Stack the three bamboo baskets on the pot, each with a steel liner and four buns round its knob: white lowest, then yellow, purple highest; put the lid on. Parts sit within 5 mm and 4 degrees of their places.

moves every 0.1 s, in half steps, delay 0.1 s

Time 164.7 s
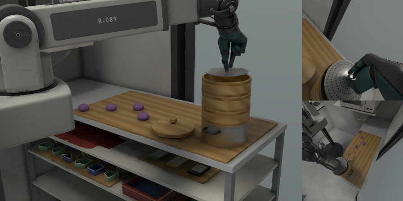C518 R559563531500600500550500586007t515536622i524560622m506557622r492528565l483531557e525514495

R502548499
R502548499t501507498i499496499m500497499
R502538499t500502500i500499500m500499500r500500499
R502528499t500499500i500501500m500501500r500500501
R500514500r499500500
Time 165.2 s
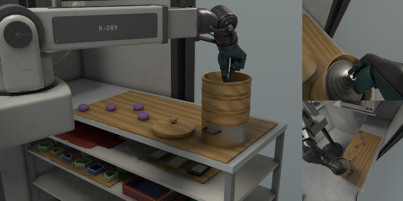C518 R559575531500600500550500587008t514536622i524560622m506558623r492528565l483531557e525525496

Ri500501500m500501499r500500499
Rt500499500i500501500m500501500r500500499
Rt500497500i500503500m500504500
Rt500493499i500507500m500509500r500500503l500500502
Rt501494500i500505500m500508500r500501506l500500505
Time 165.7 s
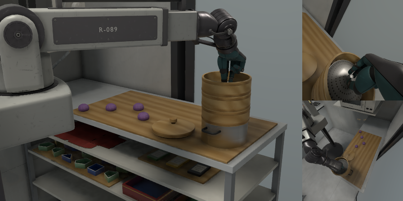C518 R559577531500600500550500586014t514533622i524563623m506561622r492528565l483531557e525526496

Rm500505500l499501510
Rr499503506l499501507
R503496501r499502505l500501504
R503480501r499502504l500501502
R502460499t500498500i500502500m500502500r500501503l500501502
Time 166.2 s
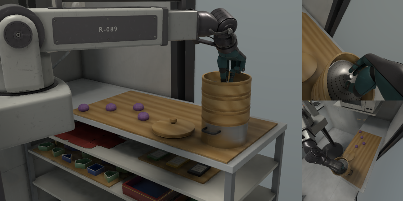C518 R559576531500600500550500586025t515528622i524567623m506567622r491531574l482531566e525526496

R500436500t500495500i500505500m500505500r500500502l500501502
R496420506t500491500i500508500m500508500r500500502l500501504
R479426527501498502500t500489500i500510500m500510500
R461444549t500489500i500511500m500511500
R449484565t500491500i500509500m500509500
